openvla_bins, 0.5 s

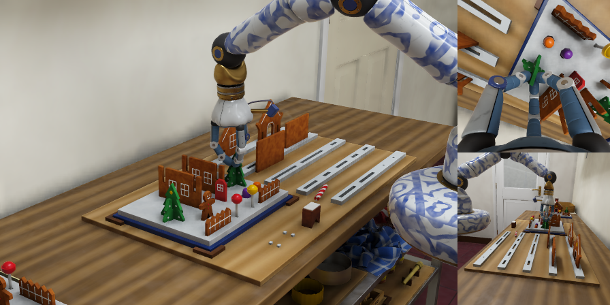R 12 16 1482, 4 92 38, -57 34 -75, 6, tips 0 -14 147, 7 5 146, -8 6 145. Camera 1397, 1 -94 -34

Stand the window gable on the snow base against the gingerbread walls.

128 128 128 128 128 128 43 128 121 129 136 133 130 119 132 129
